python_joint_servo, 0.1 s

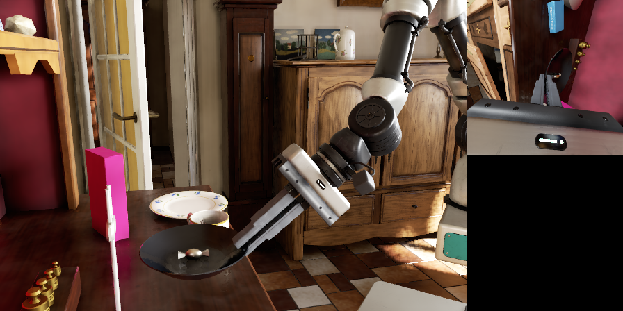R joints -36 26 37 123 67 -35 35, 331 500 80, 58 49 -65, 50 42 76, 7. Torso joints 283. Camera 13 1019 372, 53 -82 -24, -84 -54 -1
arm.servo_j([-0.625, 0.453, 0.638, 2.149, 1.170, -0.613, 0.614])
arm.gripper.move(0.007)
torso.move(0.283)

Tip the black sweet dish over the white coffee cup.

arm.servo_j([-0.607, 0.374, 0.640, 2.158, 1.244, -0.568, 0.551])
arm.gripper.move(0.000)
